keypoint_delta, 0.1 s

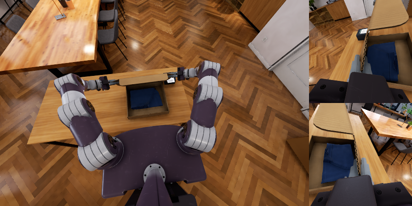R 121 693 604, -90 39 21, 0 -47 88, 7. L -294 694 540, 79 39 46, 27 46 -85, 7. Base. Camera 1004, 0 89 45, 100 0 0

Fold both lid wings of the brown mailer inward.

R499511481498481533505486524 L508510483491481531487486521 B500500500
